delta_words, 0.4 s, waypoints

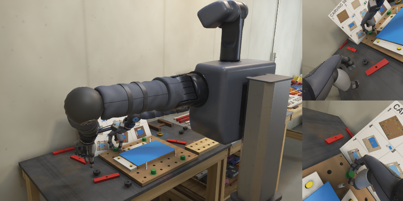R -187 610 1261, -2 100 -1, -91 -1 41, 17, tips 15 31 124, 24 64 125, 6 63 125, -10 43 56, -22 42 50. L -256 532 969, 0 100 0, 45 0 -90, 38, tips 15 -20 124, 24 -73 125, 6 -73 126, -10 -40 66, -21 -39 60. Base. Camera 628, 0 26 96, 100 0 0

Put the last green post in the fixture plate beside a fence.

R up 15 tipaway 0 open 10t500494500i500505500m500505500r500500501l501499500 L right 18 down 3 away 16 tipaway 0 close 1t501500500i500501500m500500500l501500500
